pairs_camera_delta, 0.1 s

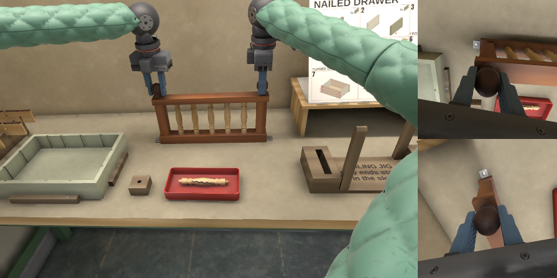R 158 -155 816, 7 80 59, -16 59 -79, 31. L -159 -149 848, 7 80 59, 97 7 -22, 31. Camera 1360, -7 -80 -59

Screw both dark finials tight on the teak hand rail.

R: position x=+1 y=-1 z=+0 rotation rx=+2.2 ry=+24.3 rz=+17.7 grip=-11 | L: position x=+0 y=+0 z=+0 rotation rx=+1.9 ry=+23.6 rz=+17.3 grip=-10
